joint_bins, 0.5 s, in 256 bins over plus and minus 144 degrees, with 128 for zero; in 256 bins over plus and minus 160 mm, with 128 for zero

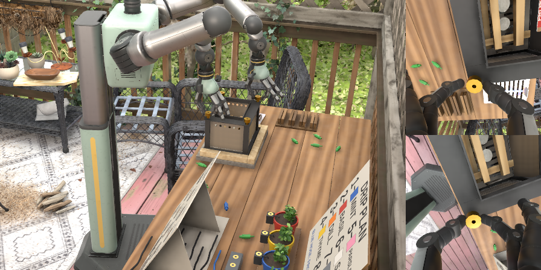R joints 119 19 -113 137 -66 6 -127, 355 -86 202, 8 -5 -100, 87 -49 9, 19, tips 0 -19 145, 23 78 145, 0 18 146, -23 78 145. L joints 109 21 -114 95 -68 12 134, 567 88 201, 8 -4 -100, -87 49 -9, 29, tips 0 24 145, 23 -101 131, 0 -22 146, -23 -100 131. Torso joints 773. Base. Camera 383 -1986 1113, -2 88 -47, 100 3 2

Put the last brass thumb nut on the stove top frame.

128 128 128 128 128 128 128 8 128 128 128 128 128 128 128 128 128 128 128 128 128 128 128 128 128 128 128 10 128 118 125 128 130 129 128 143 122 128 130 130 128 128 128 128
